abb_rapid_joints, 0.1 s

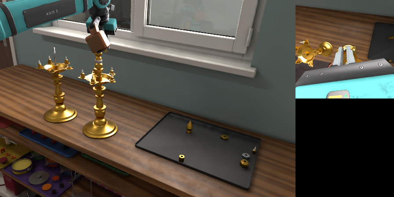R joints 36 -10 88 13 83 145, 530 -272 373, 41 -1 -91, -1 -100 1, 12. Base. Camera -474 -572 622, 90 9 -42, 13 -99 6
MoveAbsJ [35.5,-10.3,87.5,13.2,82.6,145.4], vmax, fine, tool0;
g_MoveTo 11.7;
Set_base [0.0,0.0,0.0];

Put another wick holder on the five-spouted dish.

MoveAbsJ [28.2,-13.6,91.4,12.0,81.2,150.0], vmax, fine, tool0;
g_MoveTo 0.0;
Set_base [0.0,0.1,0.0];
